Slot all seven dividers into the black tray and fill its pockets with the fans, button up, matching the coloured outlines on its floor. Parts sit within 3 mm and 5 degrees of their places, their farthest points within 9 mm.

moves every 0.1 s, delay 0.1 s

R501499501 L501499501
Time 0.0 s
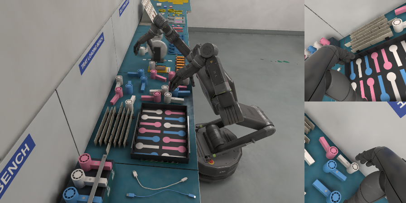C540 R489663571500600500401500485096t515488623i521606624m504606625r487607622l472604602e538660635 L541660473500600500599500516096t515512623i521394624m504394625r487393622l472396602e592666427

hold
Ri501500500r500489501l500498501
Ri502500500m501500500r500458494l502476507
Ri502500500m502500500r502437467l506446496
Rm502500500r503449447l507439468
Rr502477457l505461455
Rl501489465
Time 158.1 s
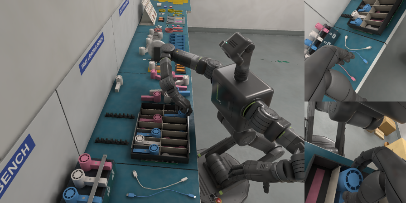C540 R548722490499600497594500465051t516513625i523579626m506578625r490543556l478541551e527662573 L588676349500600500583500444096t515512623i521394624m504394625r487393622l472396602e668671347

R483471516500517500500t499496500r500498507l501498506
R471482527500530500500
R463492535499538500500r500500504l500500503
R462497537499540500500r500500502l500500502
R461499536499540500500r500500502
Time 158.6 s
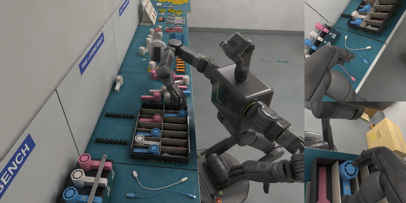C540 R536712501498600497570499429063t515508625i523585626m506585625r490541564l478540557e546663591 L588676349500600500583500444096t515512623i521394624m504394625r487393622l472396602e668671347

R461500534499539500500
R461500535499540500500l501500501
R461500535499540500500r500499501l501500501
R461500535499540500500
R461500535498539500500
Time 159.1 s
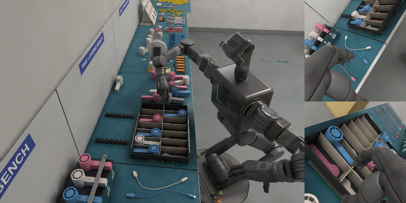C540 R516712519497600497507497400063t515508625i523585626m506585625r490540566l479539559e566667602 L588676349500600500583500444096t515512623i521394624m504394625r487393622l472396602e668671347

R461499535498539500500
R461499535498540500500
R461500534498539500500e514504504
R461500534498539500500e508504503
R461500534498539500500e503502502
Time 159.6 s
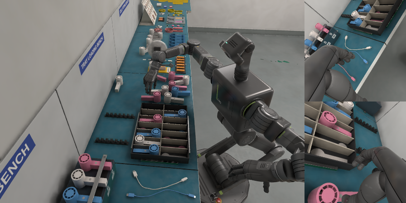C540 R495712539495600496436493424063t515508625i523585626m506585625r490540566l479539559e574669604 L589676350500600500583500444096t515512623i521394624m504394625r487393622l472396602e668672347

R461499534498540500500e498499501
R461500534498540500500e493497498
R460500534497540500500e487497497
R460500534497540500500
R461500534497540500500
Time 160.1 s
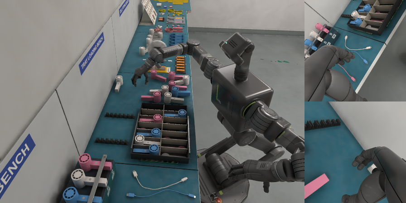C540 R475712557492600494402491483063t515508625i523585626m506585625r490540566l479539559e570668603 L588676350500600500583500444096t515512623i521394624m504394625r487393622l472396602e668671347

R460499533497540500500
R460499533497540499500
R460500533497540499500e463492485
R460500533497539499500e460489481
R461499533497539499500e458488476
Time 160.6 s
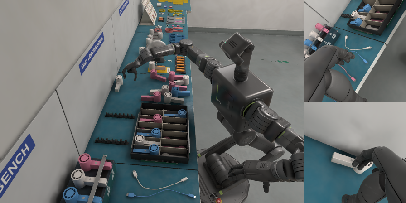C540 R457712573490599494411494545063t515508625i523585626m506585625r490540566l479539559e554665597 L588676350500600500583500444096t515512623i521394624m504394625r487393622l472396602e668671347

R461500534496540499500
R463503531496538499500
R466507527497534499500
R478513517498522499500
R490516507500510500500
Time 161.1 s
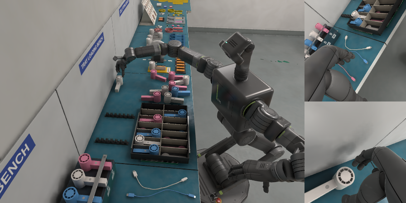C540 R438714590488599493457501590063t515508625i523585626m506585625r490540566l479539559e534663581 L588676349500600500583500444096t515512623i521394624m504394625r487393622l472396602e668671348

R498511501501503500500
hold
R500499498500500500500
hold
hold
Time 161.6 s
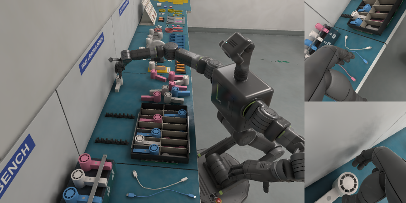C540 R438717590487599494460500592063t515508625i523585626m506585625r490540566l479539559e533664580 L588676349500600500583500444096t515512623i521394624m504394625r487393622l472396602e668671347

hold
hold
R501499499
hold
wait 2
R500507500t500504500i500496500m500495500
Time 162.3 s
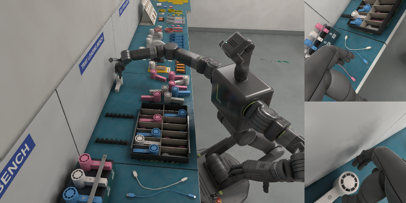C540 R438717590487599494460500592063t515508625i523585626m506585625r490540566l479539559e533664580 L588676349500600500583500444096t515512623i521394624m504394625r487393622l472396602e668671347

R501515500
R501517500t500504500i501496500m500495500
R500512500t500504500i501496500m500495500
R500506500t500504500i500495500m500495500
Rt500504500i500495500m500495500
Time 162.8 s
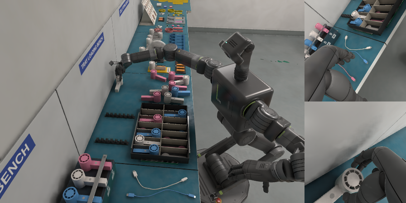C540 R438724590488599494460500592048t515514625i524578626m506577625r490540566l479539559e532667580 L588676350500600500583500444096t515512623i521394624m504394625r487393622l472396602e668671347

Rt500504500i500494500m500495500
Rt500499500i500494500m500500499
Rt500501500i500499500m500499500
R500498500t500512498i499496499m500495499r500500499l500500499
R500491500t501523496i499492498m500490498r500500497l500500497
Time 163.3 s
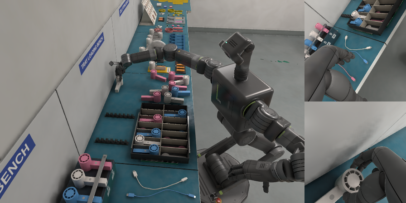C540 R438724590488599494460500592046t515514625i524575626m506575625r490540566l479539559e532667580 L588676349500600500583500444096t515512623i521394624m504394625r487393622l472396602e668671347

R501481500t502528494i499488497m500488496
R501465499t502526494i499487497m499487496r500500497e503486502
R503455496500498500500t502527494i498486497m499486496r500500497l501501498e503483503
R510455482500492500500l501501498e511484510
R519465467500484499500r500500497l501501498
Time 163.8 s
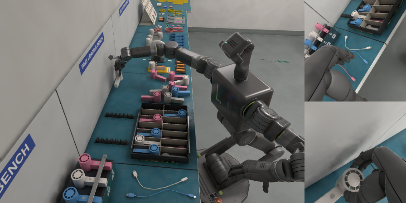C540 R439708587488599494456500590043t515516624i524574625m506574625r490540561l479540555e535661582 L588676349500600500583500444096t515512623i521394624m504394625r487393622l472396602e668671347

R526480453500477498500
R531492444500473498500r500501497l500500498
R533499439500471498500
R534500438499470498500r500501498l500500498
R533500439498470499500e514500511
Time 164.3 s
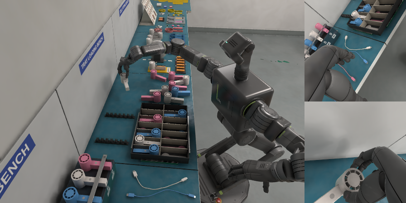C540 R454703560494599490421501561043t515516624i524574625m505574625r490541558l479540552e545661590 L588676349500600500583500444096t515512623i521394624m504394625r487393622l472396602e668671348

R533500438498470499500
R534500439498470499500r500501499l500501499
R534500438497470499500
R533501439496471499500
R533501439496470500500r500501499
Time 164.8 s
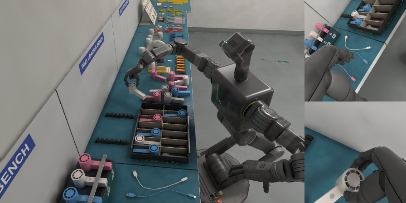C540 R472703529501599486401503515043t515516624i524574625m505574625r490542557l478541551e547662592 L588676349500600500583500444096t515512623i521394624m504394625r487393622l472396602e668671347

R533500438496470500500e493496496
R532501440496471500500
R530505443495473500500
R526511452495477500500
R517516469497485500500
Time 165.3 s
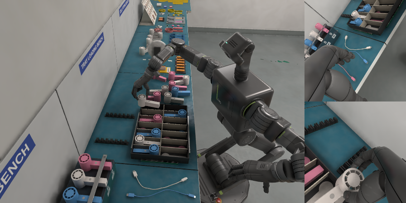C540 R489706498508598481407501464043t515516624i524574625m505574625r490542556l478542551e542661588 L588676349500600500583500444096t515512623i521394624m504394625r487393622l472396602e668671347

R507518487498493500500
R501512498
hold
R500500501
hold
hold
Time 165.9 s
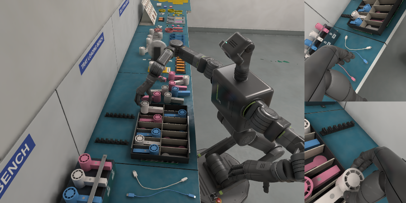C540 R490710496509598480408500461043t515516624i524574625m505574625r490542556l478542551e541663588 L588676349500600500583500444096t515512623i521394624m504394625r487393622l472396602e668671347

hold
hold
R499500502
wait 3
R500501499503499501500
R500505498506497503500
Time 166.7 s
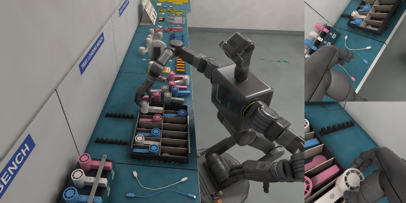C540 R489710496508598481408500461043t515516624i524574625m505574625r490542556l478542551e541663587 L588676349500600500583500444096t515512623i521394624m504394625r487393622l472396602e668671347

R500513498
R500520500t501527493m501487496r499501500e497503497
R500522501e499503499
R499520501
R499515501
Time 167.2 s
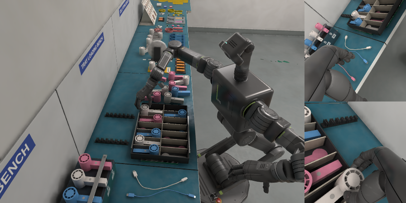C540 R489720496507599486409500459043t515516624i524574625m507574625r490543556l478542551e539664586 L588676349500600500583500444096t515512623i521394624m504394625r487393622l472396602e668671347

R500511501
R500505501
hold
hold
hold
R500500500500501500500t500514498i499493499m500493498
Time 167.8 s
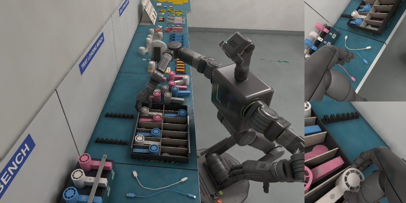C540 R489723496506599486409500459043t515516624i524574625m507574625r490543556l478542551e539665586 L588676349500600500583500444096t515512623i521394624m504394625r487393622l472396602e668671347

R500501500t500500501i500499500m500499500
R500501499501501500500t500499500i500501500m500501500
R500500500t500499500i500502500m500502500
R500499500t500500499i500503500m500503500
R500496501t500499500i500503500m500503500
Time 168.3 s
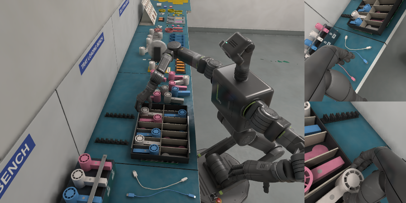C540 R489723496506599486408500460048t515513624i524576625m507576625r490543556l478542551e538665586 L588676349500600500583500444096t515512623i521394624m504394625r487393622l472396602e668671347

R500484501t500494500i500508500m500510500r500498503l500499503
R500472501499499500500i500508500r500497504
R500470501t500496500r500498507l501498506
R500478501
R500489500r500500504l500500503
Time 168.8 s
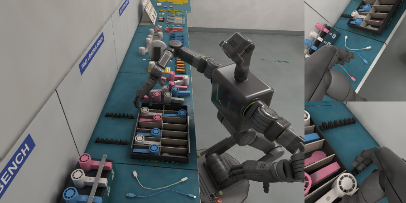C540 R489712496506599486409500459063t515508624i524585625m507585625r490540563l478539557e540663586 L588676349500600500583500444096t515512623i521394624m504394625r487393622l472396602e668671347

R499496500l500500502
Rr500500502
hold
Rt500501500l501500501
B498504496
B493514484
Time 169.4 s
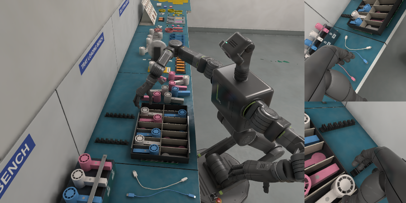C540 R489712496506599486409500459063t515508624i524585625m507586625r490540565l478539559e540662586 L588676349500600500583500444096t515512623i521394624m504394625r487393622l472396602e668671347

R501499500 B486529467
B480542453
B477549447
B478546451
B482537459
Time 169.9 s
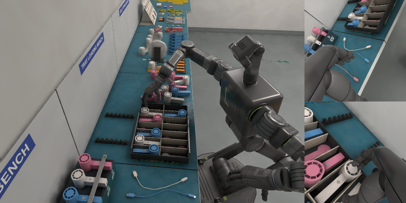C540 R507711499504599485404500472062t515508624i524585625m507586625r490540566l479539559e572662581 L585676340499600500574501433096t515512623i521394624m504394625r487393622l472396602e663671325

B489522475
hold
hold
hold
hold
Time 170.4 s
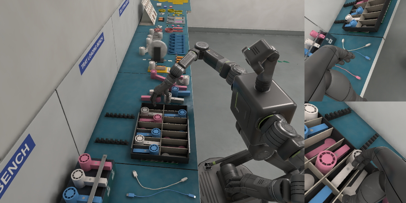C540 R514712501503599485402500478062t515508624i524585625m507586625r490540566l479539559e581663579 L582676337500600500570500428096t515512623i521394624m504394625r487393622l472396602e660671319

hold
hold
hold
hold
hold
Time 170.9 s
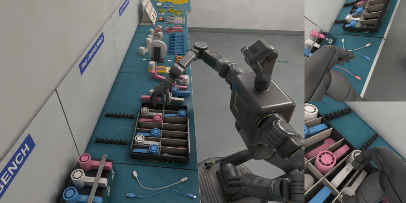C540 R514711500503599485403500478062t515508624i524585625m507586625r490540566l479539559e581662578 L582677336500600500570501429096t515512623i521394624m504394625r487393622l472396602e660671319

R503500509
R507499520501501500500
R513499538502501500500
R518499552503501501500
R521500563504502501500
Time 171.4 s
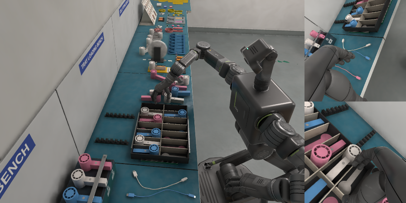C540 R518711513502599487402500479062t515508624i524585625m507586625r490540566l479539559e594664584 L582677336500600500570500429096t515512623i521394624m504394625r487393622l472396602e660671319

R523500567504502500500
R523500569505502500500
R522500568505502500500
R522500568505502500500e553511502
R522500567504501500500e548513498
